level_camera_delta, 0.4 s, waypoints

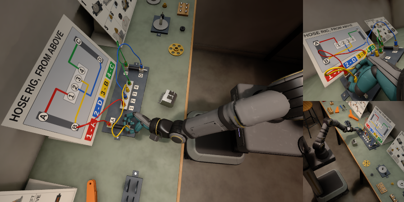R -99 583 132, -83 44 -34, -38 0 92, 1, tips 15 28 90, 16 47 92, 6 37 62. Base. Camera 1476, 1 92 38, 100 -1 0

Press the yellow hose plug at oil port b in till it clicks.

R501501501500500500499t500502499i500495498m500500500 B500501500
